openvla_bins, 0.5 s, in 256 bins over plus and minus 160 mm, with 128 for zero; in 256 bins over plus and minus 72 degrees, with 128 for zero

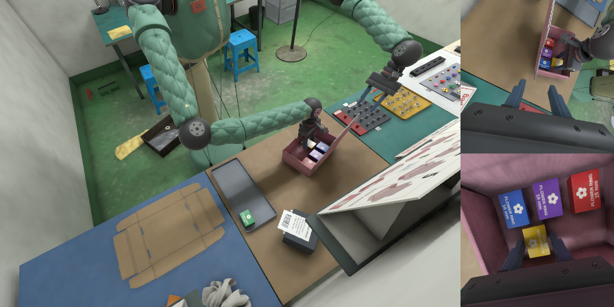R 384 -54 1072, 21 66 72, -71 61 -35, 51. L 558 -197 899, -34 75 57, -70 -60 38, 46. Base. Camera 905, -9 -57 -81

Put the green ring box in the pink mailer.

123 105 91 128 128 128 148 128 128 128 128 128 128 107 128 128 128
